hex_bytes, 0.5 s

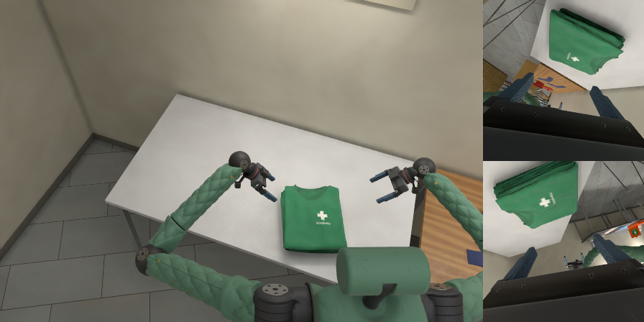R 610 1437 937, -77 63 -11, -1 -18 -98, 110. L 168 1435 936, 69 71 -13, -1 18 98, 110. Base. Camera 2609, 2 80 60, 100 -2 0

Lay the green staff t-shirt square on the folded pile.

done
